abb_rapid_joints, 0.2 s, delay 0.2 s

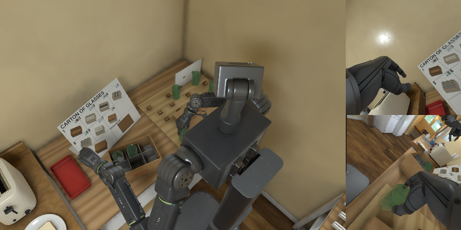R joints 20 46 -51 107 73 -59 -53, 363 -120 955, 0 0 -100, -1 100 0, 35, tips 13 5 105, 12 69 105, 5 37 56, -8 33 51, -18 33 46. L joints -22 31 16 129 -2 -33 37, 473 377 1157, 69 14 -70, -69 -15 -71, 9, tips 13 -24 104, 13 -55 105, 6 -37 62, -9 -34 56, -18 -33 50. Torso joints 933. Base. Camera -174 449 2173, 44 -40 -81, -67 -74 0
T_ROB_R: MoveAbsJ [20.2,46.1,-51.5,107.3,72.9,-58.5,-53.0], vmax, fine, tool0;
T_ROB_R: g_MoveTo 35.0;
T_ROB_R: Set_thumb [12.6,5.4,104.5];
T_ROB_R: Set_index [12.3,68.9,105.1];
T_ROB_R: Set_middle [5.5,37.1,56.2];
T_ROB_R: Set_ring [-8.1,33.3,51.0];
T_ROB_R: Set_little [-17.7,32.7,45.6];
T_ROB_L: MoveAbsJ [-22.5,30.9,16.2,129.3,-2.5,-33.2,37.0], vmax, fine, tool0;
T_ROB_L: g_MoveTo 8.8;
T_ROB_L: Set_thumb [12.8,-24.3,104.2];
T_ROB_L: Set_index [13.0,-54.7,105.0];
T_ROB_L: Set_middle [5.5,-36.7,62.4];
T_ROB_L: Set_ring [-8.7,-33.6,55.6];
T_ROB_L: Set_little [-17.8,-33.1,49.8];
Set_torso [932.8];
Set_base [0.0,0.0,0.0];

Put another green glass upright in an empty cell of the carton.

T_ROB_R: MoveAbsJ [20.5,46.6,-51.2,108.5,73.1,-59.2,-52.1], vmax, fine, tool0;
T_ROB_R: g_MoveTo 20.0;
T_ROB_R: Set_thumb [12.7,20.4,103.6];
T_ROB_R: Set_index [13.5,56.1,103.9];
T_ROB_R: Set_middle [5.5,37.1,53.8];
T_ROB_R: Set_ring [-8.1,33.4,49.2];
T_ROB_R: Set_little [-17.7,33.7,43.9];
T_ROB_L: g_MoveTo 8.7;
T_ROB_L: Set_thumb [12.8,-24.5,104.2];
T_ROB_L: Set_index [12.7,-54.8,105.0];
T_ROB_L: Set_middle [5.5,-36.8,62.6];
T_ROB_L: Set_ring [-8.7,-33.5,55.6];
T_ROB_L: Set_little [-18.3,-33.1,49.0];
